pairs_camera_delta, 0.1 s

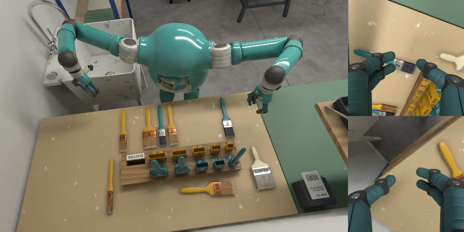R -438 -127 1035, 5 48 87, 89 38 -26, 34, tips 0 -26 145, 12 25 146, -12 25 146. L 393 -44 948, 5 47 88, 37 81 -46, 35, tips 0 26 145, 12 -26 146, -12 -25 146. Base. Camera 1010, -5 -47 -88

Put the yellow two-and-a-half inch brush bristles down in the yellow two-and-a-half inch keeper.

R: position x=-1 y=+0 z=+0 thumb thumb_x=+0 thumb_y=+1 thumb_z=+0 index index_x=+0 index_y=+0 index_z=+0 middle middle_x=+0 middle_y=-1 middle_z=+0 | L: position x=-25 y=+17 z=-13 rotation rx=-0.5 ry=+5.7 rz=+9.5 grip=+1 thumb thumb_x=+0 thumb_y=+0 thumb_z=+0 index index_x=+0 index_y=+0 index_z=+0 middle middle_x=+0 middle_y=-1 middle_z=+0 | base forward=+0 left=+0 turn_left=+0.0
